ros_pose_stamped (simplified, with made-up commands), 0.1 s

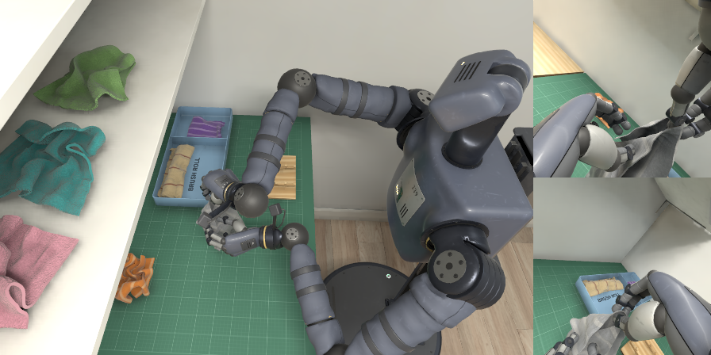R 597 -29 1036, 22 -22 -95, 59 -75 31, 0, tips 15 43 123, 23 55 125, 6 54 124, -10 43 56, -22 42 51. L 591 6 964, 72 -64 -26, -67 -75 0, 21, tips 15 -29 125, 23 -65 125, 6 -65 126, -10 -41 66, -21 -39 60. Base. Camera 427 546 1840, 3 -63 -78, -100 -5 0
right_pose: {position: {x: 0.5967, y: -0.0286, z: 1.0360}, orientation: {x: 0.932, y: 0.327, z: 0.068, w: 0.143}}
right_gripper: {position: 0.0000}
right_thumb: {thumb_x: 0.0152, thumb_y: 0.0429, thumb_z: 0.1229}
right_index: {index_x: 0.0230, index_y: 0.0547, index_z: 0.1246}
right_middle: {middle_x: 0.0064, middle_y: 0.0541, middle_z: 0.1242}
right_ring: {ring_x: -0.0098, ring_y: 0.0432, ring_z: 0.0562}
right_little: {little_x: -0.0222, little_y: 0.0416, little_z: 0.0507}
left_pose: {position: {x: 0.5912, y: 0.0063, z: 0.9645}, orientation: {x: 0.740, y: -0.284, z: 0.570, w: 0.216}}
left_gripper: {position: 0.0209}
left_thumb: {thumb_x: 0.0151, thumb_y: -0.0290, thumb_z: 0.1247}
left_index: {index_x: 0.0233, index_y: -0.0647, index_z: 0.1254}
left_middle: {middle_x: 0.0061, middle_y: -0.0651, middle_z: 0.1256}
left_ring: {ring_x: -0.0095, ring_y: -0.0407, ring_z: 0.0662}
left_little: {little_x: -0.0209, little_y: -0.0388, little_z: 0.0600}
base: {forward: 0.0000, left: 0.0000, turn_left: 0.000}

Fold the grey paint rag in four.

right_pose: {position: {x: 0.5966, y: -0.0285, z: 1.0361}, orientation: {x: 0.932, y: 0.327, z: 0.068, w: 0.143}}
right_thumb: {thumb_x: 0.0163, thumb_y: 0.0501, thumb_z: 0.1205}
right_index: {index_x: 0.0225, index_y: 0.0508, index_z: 0.1232}
right_middle: {middle_x: 0.0061, middle_y: 0.0503, middle_z: 0.1223}
right_ring: {ring_x: -0.0099, ring_y: 0.0426, ring_z: 0.0565}
right_little: {little_x: -0.0219, little_y: 0.0417, little_z: 0.0506}
left_thumb: {thumb_x: 0.0148, thumb_y: -0.0286, thumb_z: 0.1247}
left_index: {index_x: 0.0234, index_y: -0.0646, index_z: 0.1254}
left_middle: {middle_x: 0.0062, middle_y: -0.0650, middle_z: 0.1256}
left_ring: {ring_x: -0.0095, ring_y: -0.0408, ring_z: 0.0664}
left_little: {little_x: -0.0206, little_y: -0.0388, little_z: 0.0600}
base: {forward: -0.0001, left: 0.0000, turn_left: 0.000}
